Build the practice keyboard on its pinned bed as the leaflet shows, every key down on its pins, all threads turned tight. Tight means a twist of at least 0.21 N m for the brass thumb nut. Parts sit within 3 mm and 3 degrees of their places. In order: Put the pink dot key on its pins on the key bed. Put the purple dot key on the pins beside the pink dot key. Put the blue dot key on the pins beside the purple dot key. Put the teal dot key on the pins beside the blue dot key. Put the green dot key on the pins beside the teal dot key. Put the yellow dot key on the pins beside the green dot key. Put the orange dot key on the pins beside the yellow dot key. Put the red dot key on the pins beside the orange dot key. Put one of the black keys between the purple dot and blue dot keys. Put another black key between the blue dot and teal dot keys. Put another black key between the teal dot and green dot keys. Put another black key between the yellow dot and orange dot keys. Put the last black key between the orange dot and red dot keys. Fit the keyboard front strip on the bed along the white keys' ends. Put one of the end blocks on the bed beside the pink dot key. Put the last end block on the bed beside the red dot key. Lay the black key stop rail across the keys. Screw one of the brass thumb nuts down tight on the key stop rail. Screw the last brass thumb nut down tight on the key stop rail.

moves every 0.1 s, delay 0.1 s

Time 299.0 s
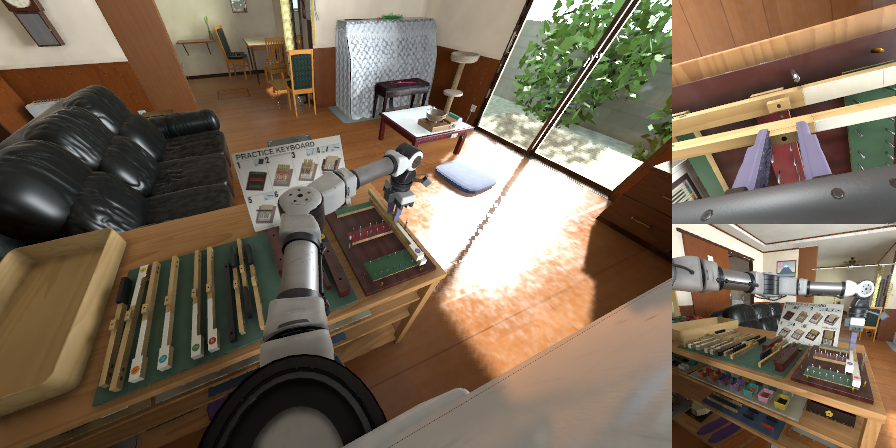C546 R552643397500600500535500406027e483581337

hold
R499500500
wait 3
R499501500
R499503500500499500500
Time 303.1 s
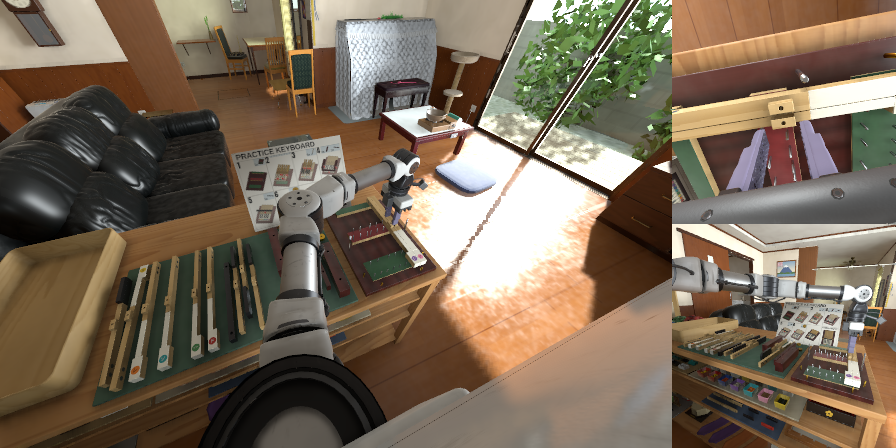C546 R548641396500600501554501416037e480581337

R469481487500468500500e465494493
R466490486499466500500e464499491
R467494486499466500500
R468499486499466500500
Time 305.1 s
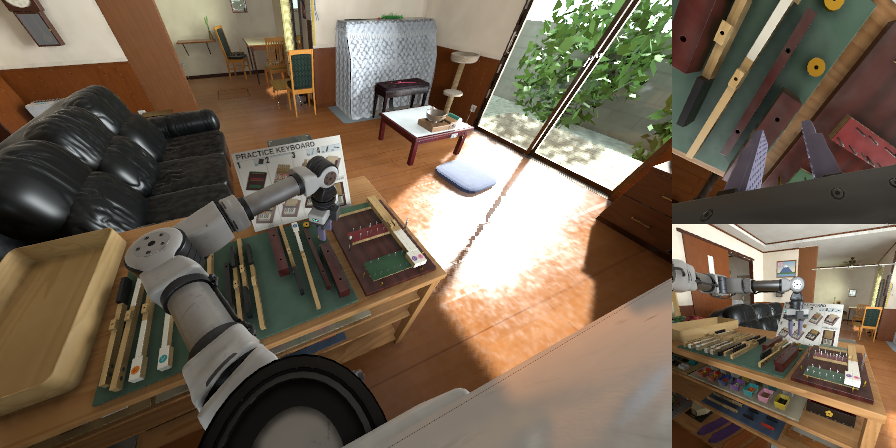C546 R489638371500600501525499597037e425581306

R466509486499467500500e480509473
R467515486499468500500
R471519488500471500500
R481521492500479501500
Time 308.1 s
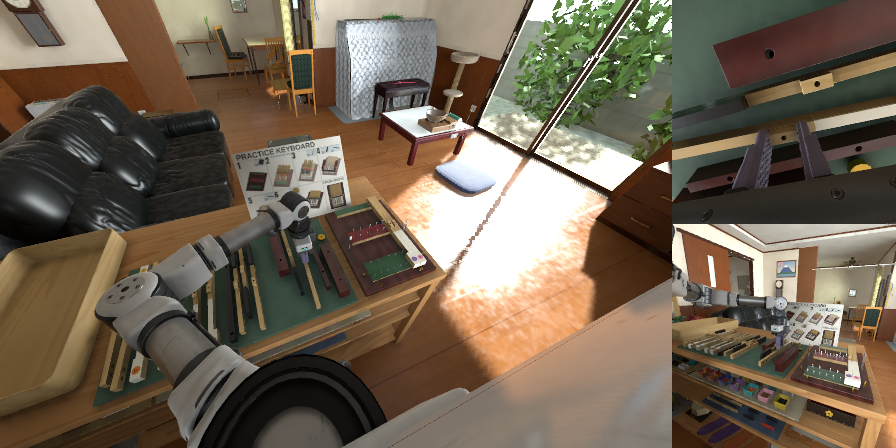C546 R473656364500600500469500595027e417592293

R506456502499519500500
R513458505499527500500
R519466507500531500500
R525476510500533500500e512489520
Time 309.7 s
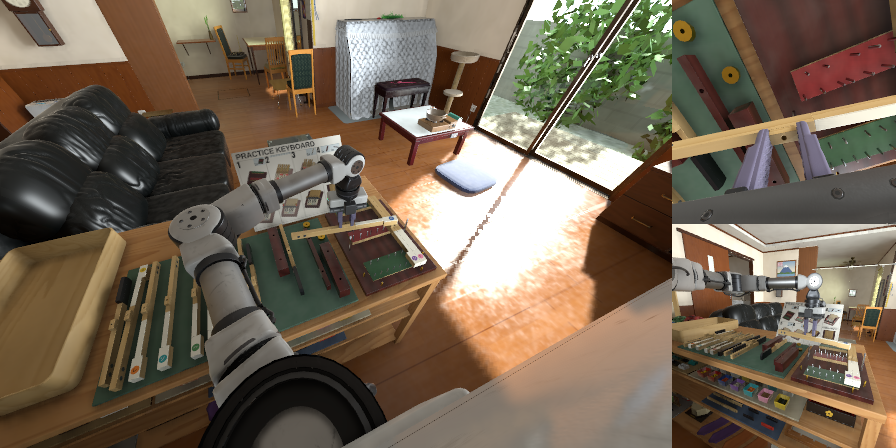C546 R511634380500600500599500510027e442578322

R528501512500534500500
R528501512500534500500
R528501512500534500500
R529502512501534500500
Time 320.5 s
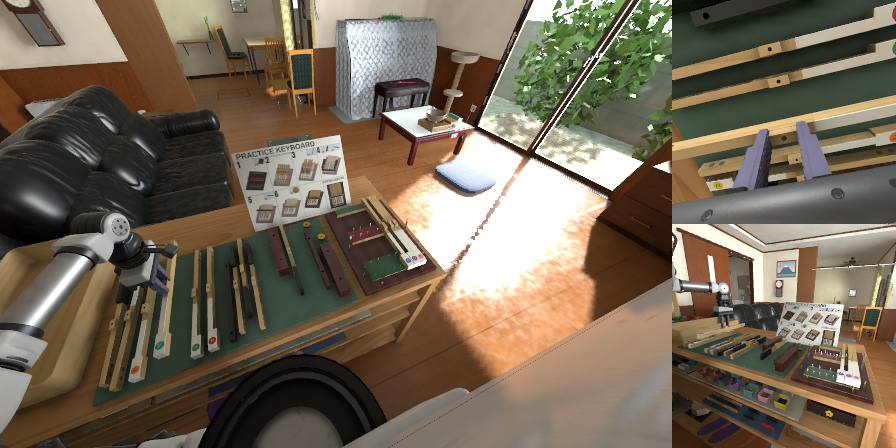C546 R391637331500600500537500407027e404578240

R559481524
R562489526e499498524
R563495525500501500500
R563498526
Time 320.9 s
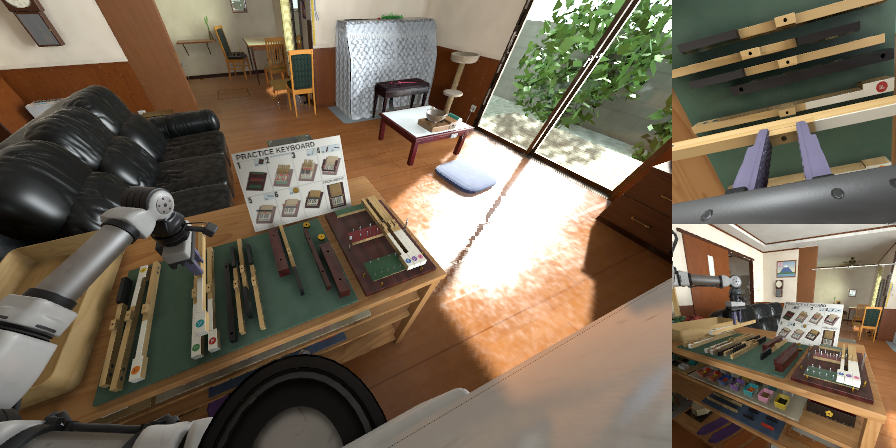C546 R413634340500600500537500407027e404577250

R563501526
R563500526
R564500526
R564499526
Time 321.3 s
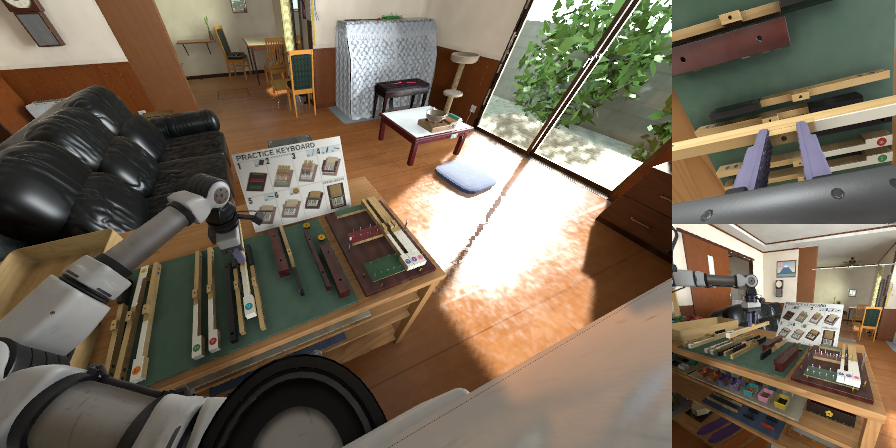C546 R438634351499600500536500407027e405576266

R563500526
R563500526500501500500e518502551
R563500526e522502552
R563499527e526502552
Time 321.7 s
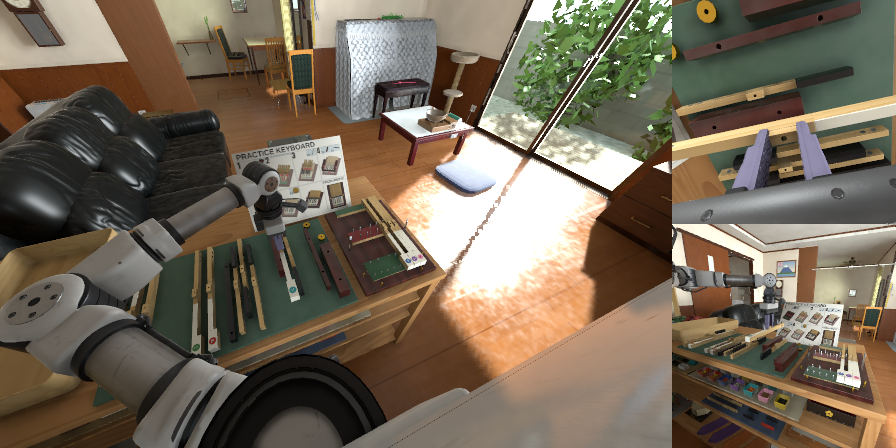C546 R467632362499600499536500407027e413575287

R563498527
R563500526501501499500
R563500526
R563500526
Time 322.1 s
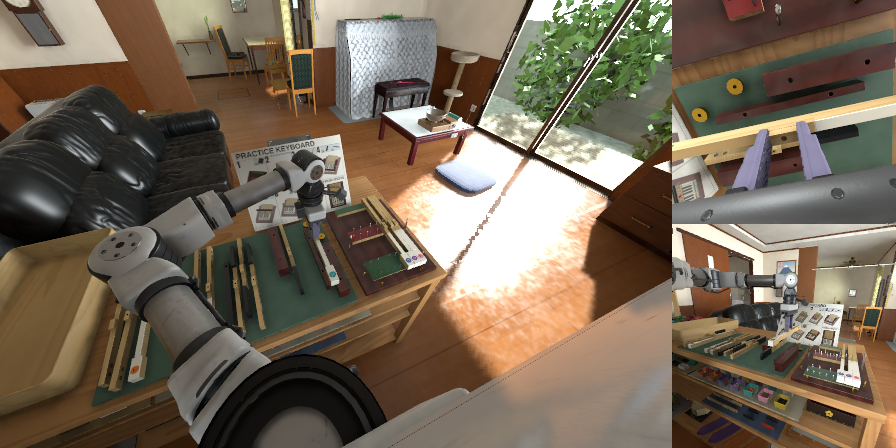C546 R493632373500600500535500406027e426574307

R564500526
R564501526
R563503526
R562506526e554507533
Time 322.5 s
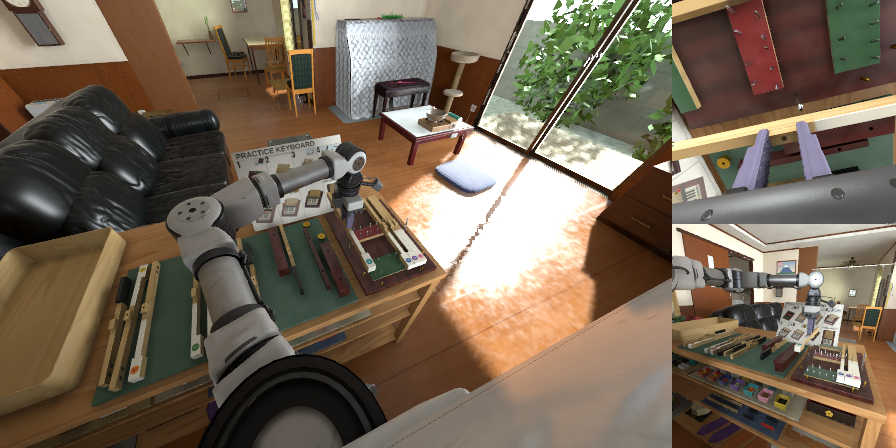C546 R516633382499600499535500406027e446574324

R559509525
R550515521
R538519516
R522519510
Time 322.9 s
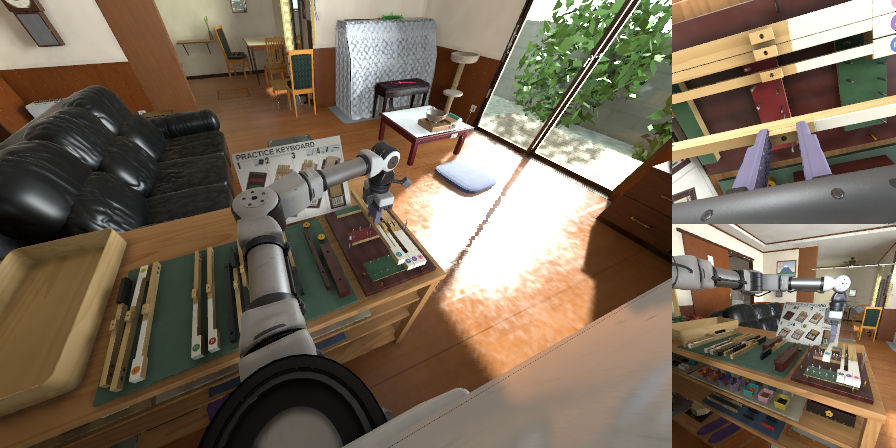C546 R538641391499600500535500406027e466579334

R509517506
R502511502
hold
hold
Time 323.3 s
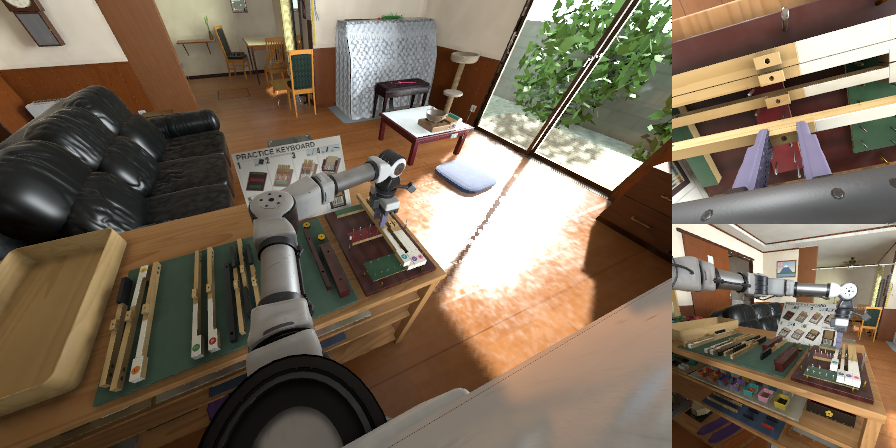C546 R539644392499600500535500406027e469581334

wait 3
R499500501
R499502501500499500500
R500503501
R500504500
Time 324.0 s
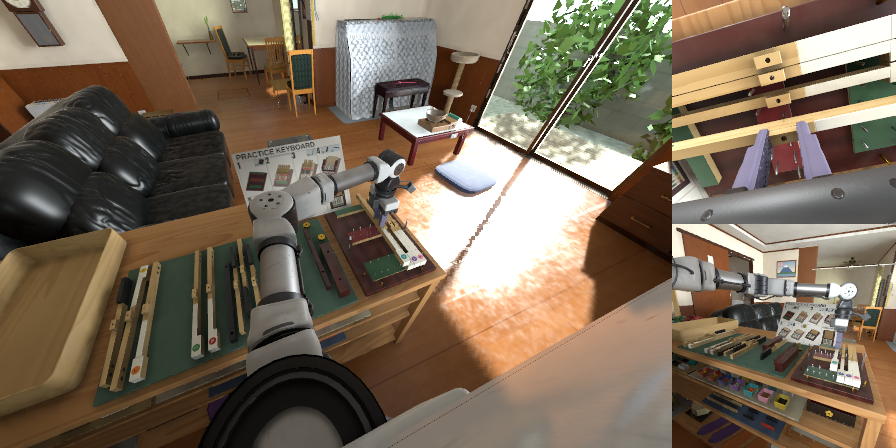C546 R539645392499600500536500407027e469581334

R500505500
R500506500
R500506500
R500505500
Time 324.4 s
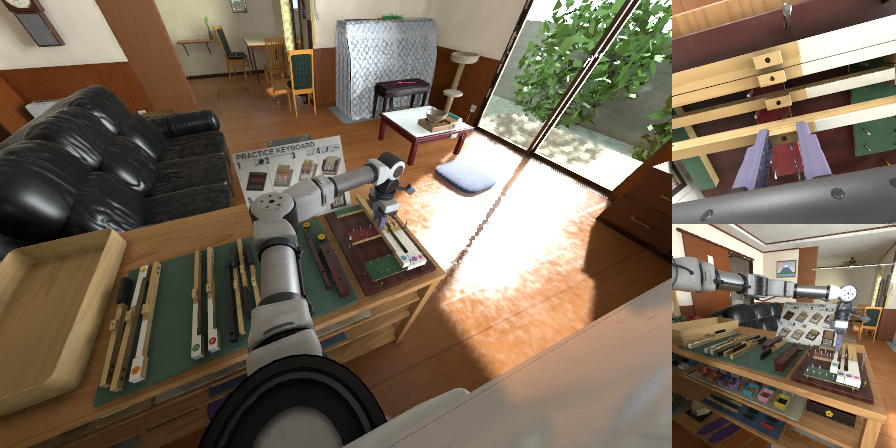C546 R539647392499600500536500407027e469582334

R500505500
R500505500
R500505500
R500505500
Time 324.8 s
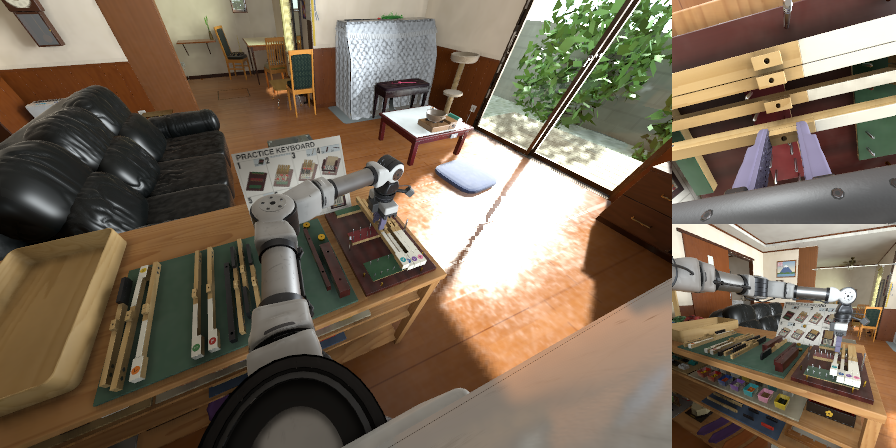C546 R539649392499600500536500407027e469583334

R500505500
R500506500
R500505500
R500505500
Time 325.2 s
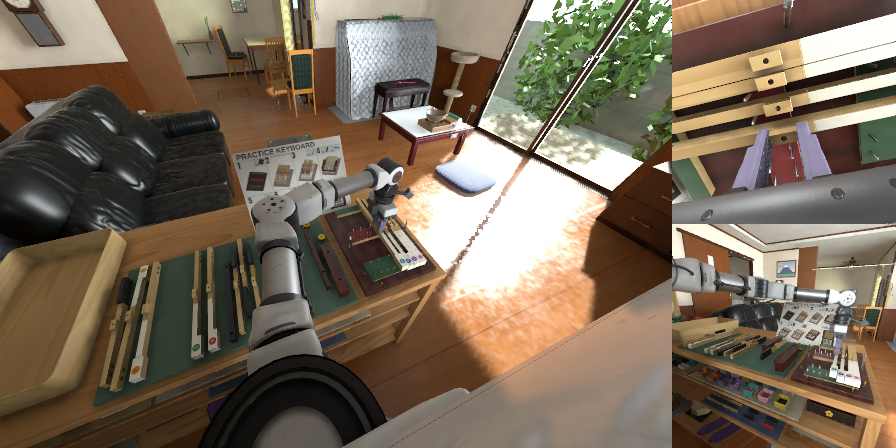C546 R539652392499600500535500407027e469584334

R500505500
R500506500
R500504500
R500502500
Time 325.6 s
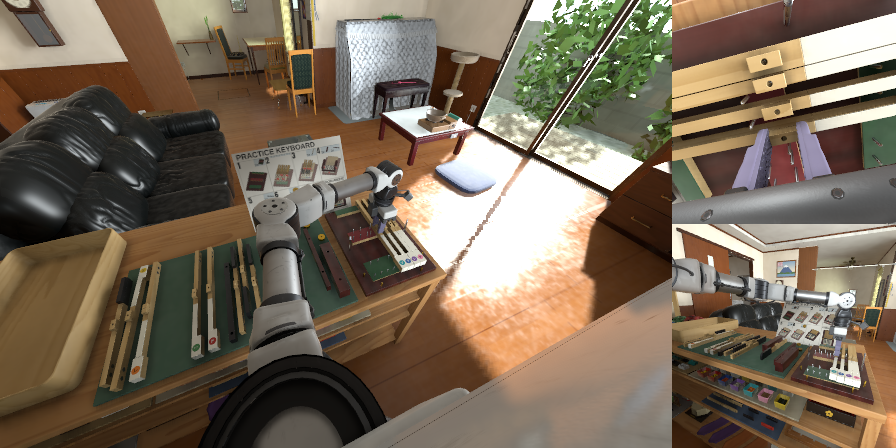C546 R539654392499600500536500407027e469585334

hold
hold
R500501500500500500510
R500501500500500500507
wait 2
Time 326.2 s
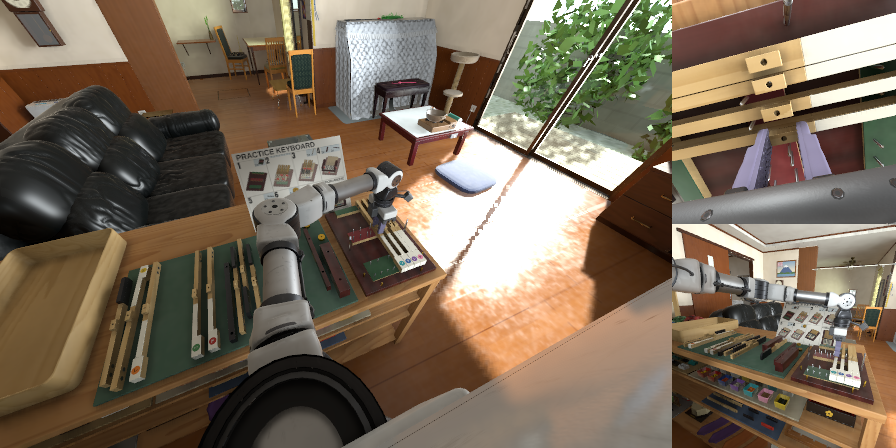C546 R539654392499600500536500407037e469586334

hold
hold
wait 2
R500490500
R498480499500500500503
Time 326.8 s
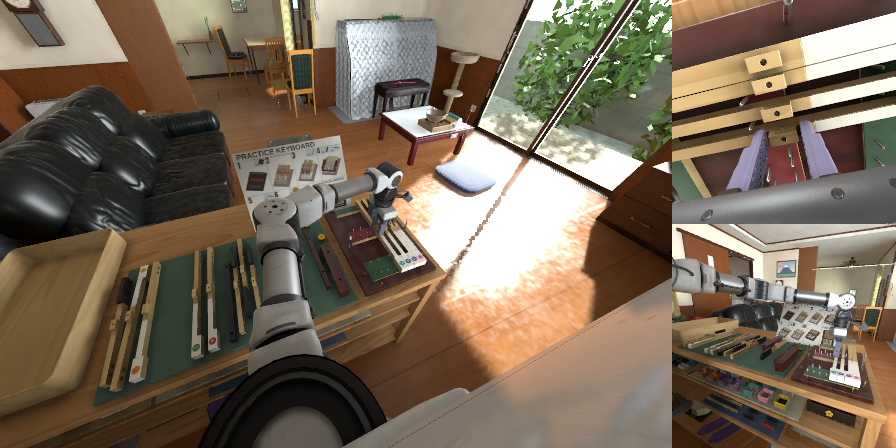C546 R539653392499600500536500407034e469585334

R489474496
R478476490
R461481484
R447486478
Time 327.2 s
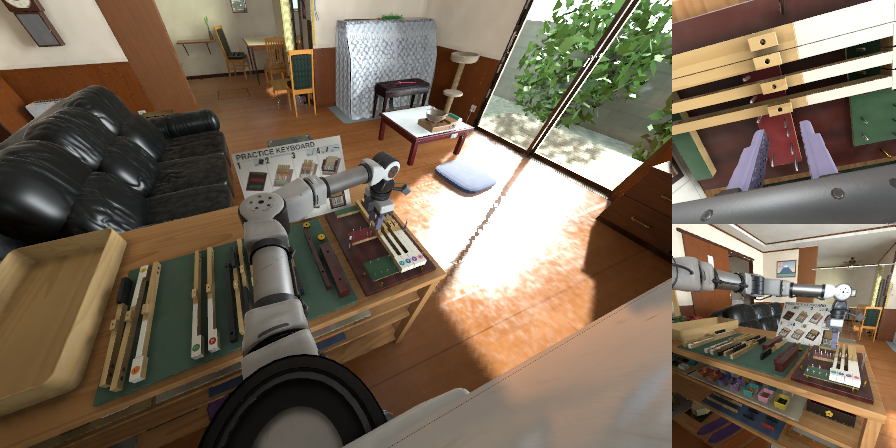C546 R531643388500600501536501407037e460580331

R437491474
R435494472
R435497472e446501461
R435499472
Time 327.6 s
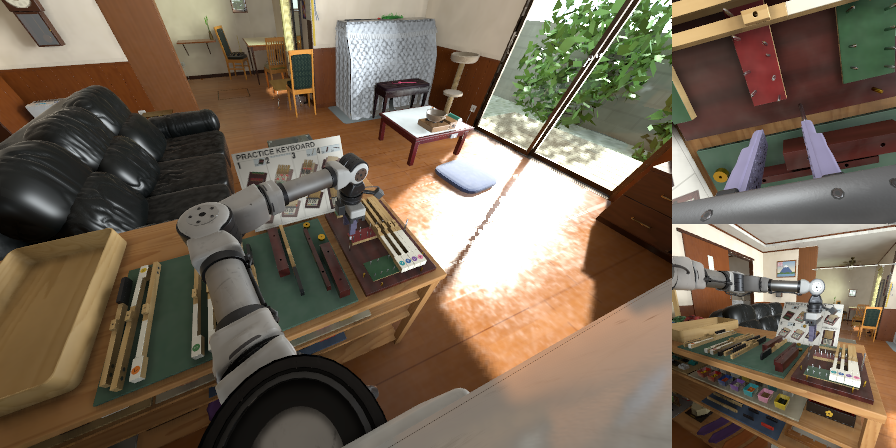C546 R505640378500600501536501407037e437578318

R434501472
R434500472
R434500472
R435500473
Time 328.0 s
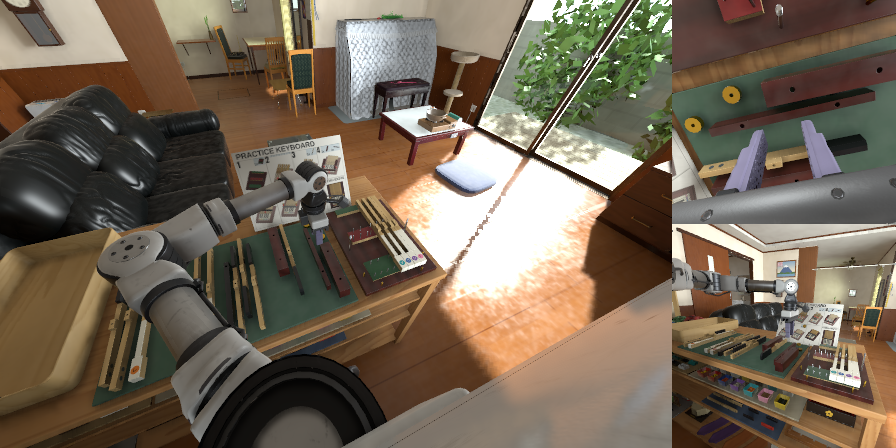C546 R479640367500600501536501407037e419577298

R435501473
R435500473e475502447
R435500472
R435500473
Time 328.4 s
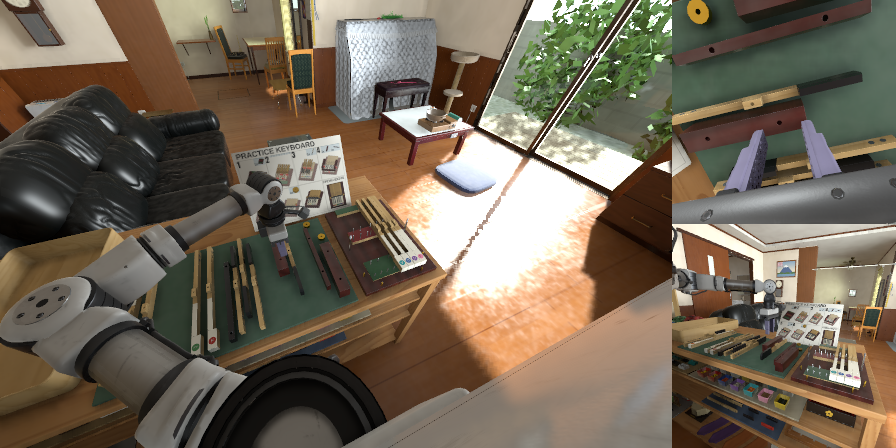C546 R452640356500600501536500407037e408578276

R435500473
R435500473
R435501473
R435502473
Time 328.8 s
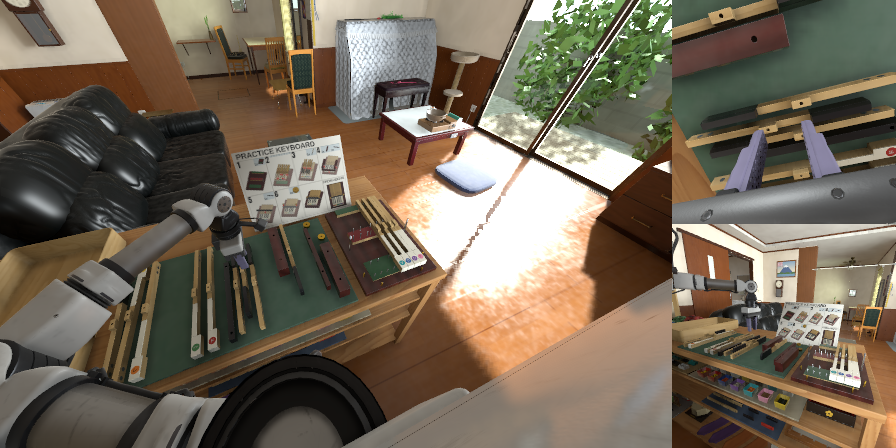C546 R422640343500600500536500407037e404577256

R436504473
R439507474
R447511478
R458514483
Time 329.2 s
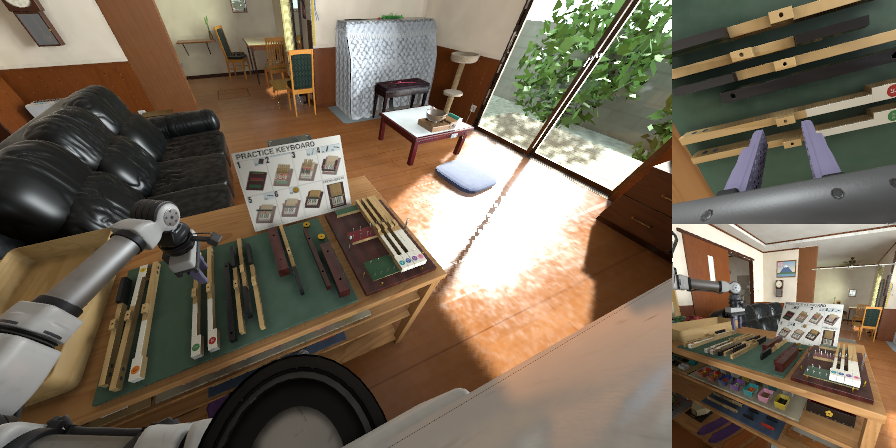C546 R401643334500600500536500407037e404578244

R474516490
R487515495e500511497
R496510498
hold
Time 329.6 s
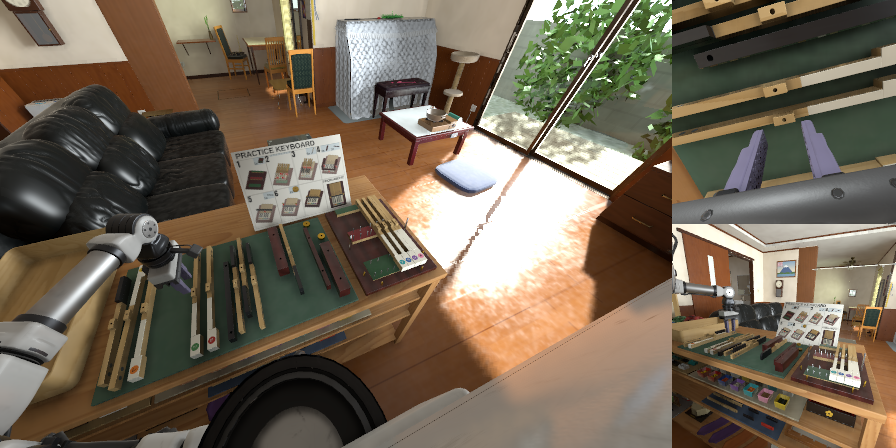C546 R394646331500600500536500407037e404579241

hold
hold
R500501501
R500505501
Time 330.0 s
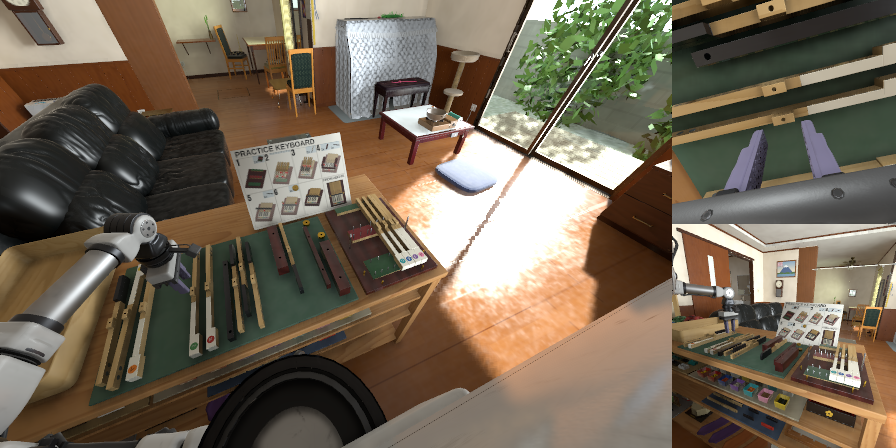C546 R394646331500600500536500407037e404579241

R500512500500499500500
R500519500
R499522500500499500500
R499521500
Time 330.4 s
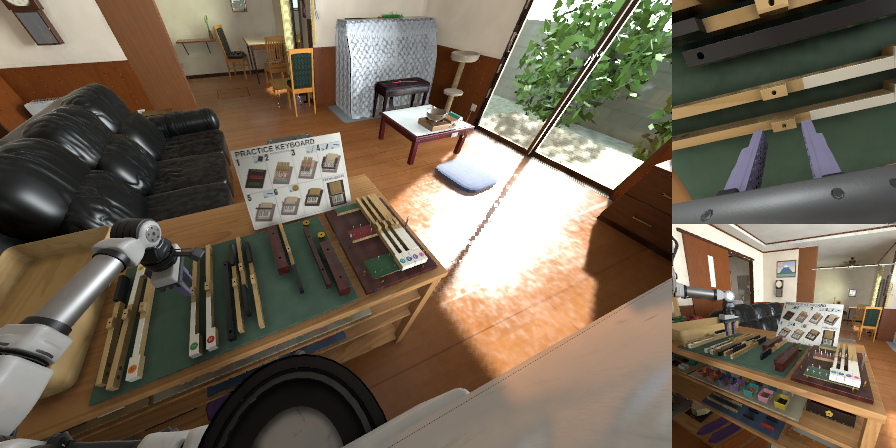C546 R394652331500600500537500407037e404582242

R500516500
R500510500
hold
hold
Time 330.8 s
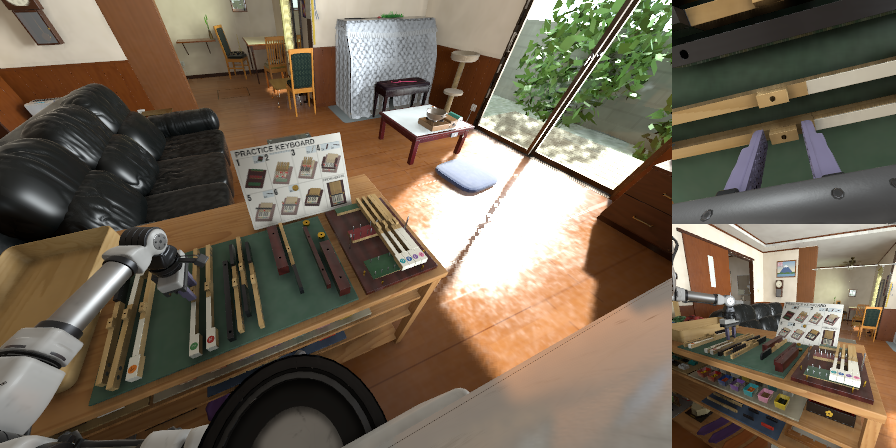C546 R394657331500600500537500407037e404584242

R500500500
hold
R500500500500500500462
hold
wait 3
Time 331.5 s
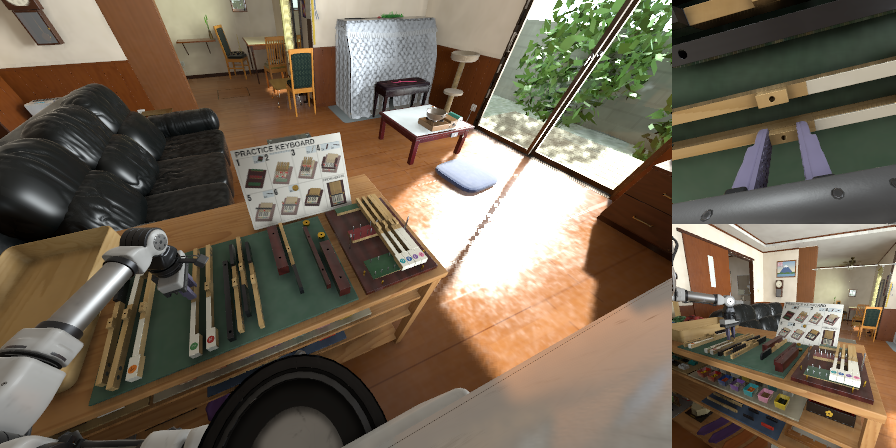C546 R394657331500600500537500407027e404584242

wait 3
R501489500
R502476501
R508462503
R518455507
